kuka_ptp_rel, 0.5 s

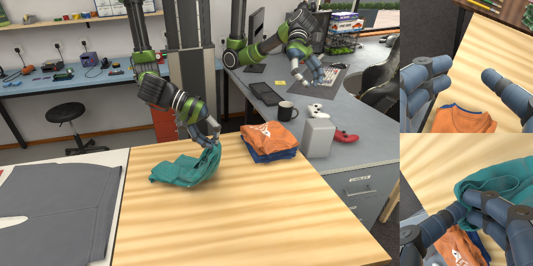R joints -6 6 100 58 -69 119, 568 -23 221, 20 42 -88, -38 -80 -47, 0, tips 0 -8 145, 12 5 147, -12 6 147. L joints 33 -11 137 55 -91 77, 480 327 336, 70 13 -70, 27 -96 10, 30, tips 0 24 146, 12 -23 146, -12 -23 147. Torso joints 751. Base. Camera 1134 -121 632, -83 9 -55, 15 99 -7

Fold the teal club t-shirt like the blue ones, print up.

R: PTP_REL {A1 -6.19, A2 6.33, A3 -18.97, A4 2.88, A5 12.67, A6 -8.52}
L: GRIP(30.2)
